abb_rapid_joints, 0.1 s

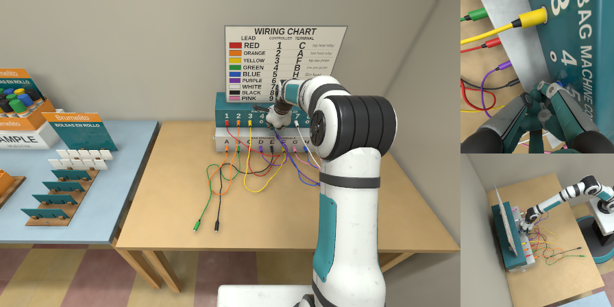R joints 1 34 82 0 42 72, 765 -6 970, 37 0 -93, 28 -95 12, 13, tips 0 24 104, 6 -6 147, 3 7 147, 4 -11 125, 23 10 79. Torso joints 608. Base. Head 0 45. Camera 22 187 1557, 71 0 -71, 0 -100 0
MoveAbsJ [0.6,34.1,81.9,0.2,42.0,71.5], vmax, fine, tool0;
g_MoveTo 13.1;
Set_thumb [0.0,24.5,104.0];
Set_index [6.5,-5.9,147.0];
Set_middle [2.5,7.0,146.6];
Set_ring [4.4,-10.9,124.9];
Set_little [23.4,9.5,78.8];
Set_torso [608.4];
Set_base [0.0,0.0,0.0];
Set_head [0.1,45.0];

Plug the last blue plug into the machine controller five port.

MoveAbsJ [0.6,34.6,80.9,0.2,42.1,71.7], vmax, fine, tool0;
g_MoveTo 24.1;
Set_thumb [0.0,27.8,97.9];
Set_index [17.9,1.5,150.2];
Set_middle [11.7,2.7,147.2];
Set_ring [12.0,-16.9,112.7];
Set_little [21.1,6.9,91.7];
Set_base [0.1,0.0,0.0];
